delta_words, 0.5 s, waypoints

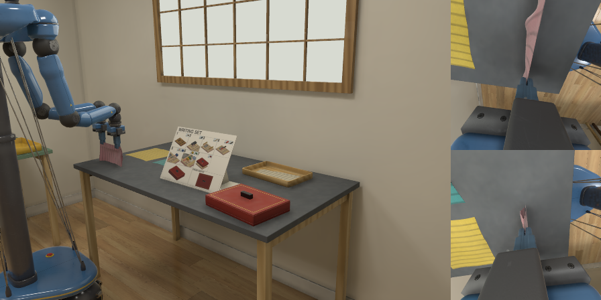R -653 527 2212, 0 100 0, -69 0 -72, 2. L -779 527 2334, 1 100 -1, -69 0 -72, 2. Base. Camera 654, 0 25 97, 100 2 0

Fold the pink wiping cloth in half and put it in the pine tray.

R left 33 up 45 near 25 tipaway 0 close 2 L left 34 up 46 near 24 tipaway 0 close 2 B500500500
